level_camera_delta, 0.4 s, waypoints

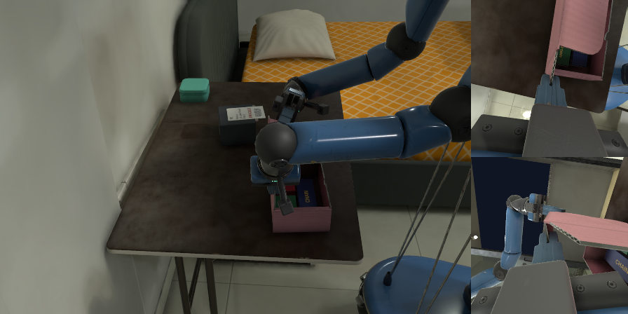R 91 637 1065, -26 -7 -96, -31 95 1, 2. L 55 660 843, 2 84 54, 100 -1 -2, 2. Camera 828, -3 57 82, 100 4 0

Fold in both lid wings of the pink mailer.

R502485500498501450498 L501500500500500500498
